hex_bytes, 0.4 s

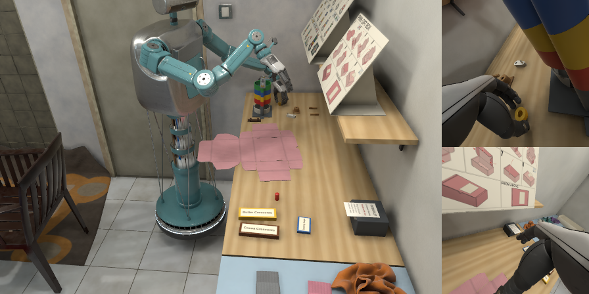R 237 582 1425, 28 95 11, 40 -2 -92, 96, tips 15 -17 120, 21 110 123, 4 111 122. L 335 964 2066, 2 100 -3, -61 4 79, 35, tips 15 -22 124, 24 -72 125, 6 -72 125. Base. Camera 988, -2 53 85, 100 5 0

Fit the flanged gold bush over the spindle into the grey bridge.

8008008008008008000008008008008008008008008008007FC8048167ED7F9803B177FE7CD7FE80084380080083D7FE800800800
